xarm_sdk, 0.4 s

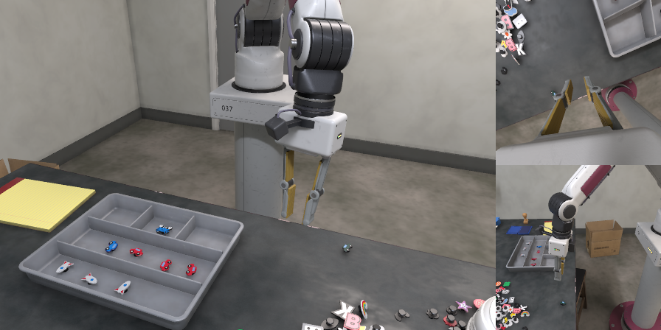R 564 269 77, 11 -3 -99, -21 -98 1, 28. Camera 1122 386 466, -82 -31 -47, -36 93 1
arm.set_servo_cartesian([564.4, 268.7, 77.0, 179.3, -6.4, -11.8])
arm.set_gripper_position(165)

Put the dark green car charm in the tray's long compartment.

arm.set_servo_cartesian([543.8, 352.6, 57.9, 179.8, -7.8, -14.8])
